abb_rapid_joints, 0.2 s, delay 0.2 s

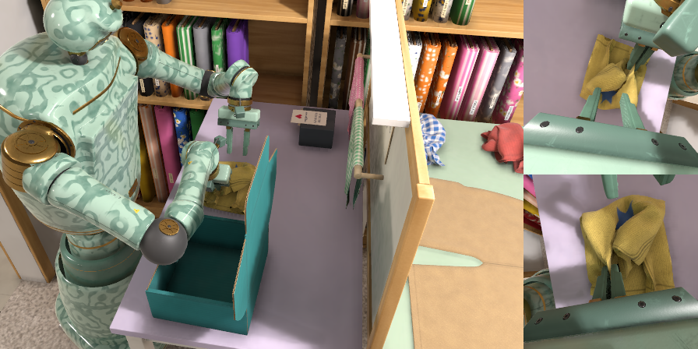R joints 82 19 -95 115 -136 71 -10, 376 69 39, 2 46 -89, 100 -2 1, 4. L joints 50 37 -33 124 125 -136 23, 424 149 114, -1 -35 -94, -100 3 0, 35. Torso joints 249. Base. Camera 668 -867 944, -13 74 -66, 99 17 0
T_ROB_R: MoveAbsJ [82.5,19.0,-94.6,114.7,-135.7,71.4,-10.3], vmax, fine, tool0;
T_ROB_R: g_MoveTo 3.7;
T_ROB_L: MoveAbsJ [50.0,36.6,-33.4,123.6,125.3,-136.4,22.7], vmax, fine, tool0;
T_ROB_L: g_MoveTo 35.1;
Set_torso [249.1];
Set_base [0.0,0.0,0.0];

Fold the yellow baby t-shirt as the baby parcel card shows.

T_ROB_R: MoveAbsJ [83.5,19.6,-94.1,117.0,-135.6,72.7,-9.3], vmax, fine, tool0;
T_ROB_R: g_MoveTo 2.1;
Set_base [0.1,0.1,0.0];
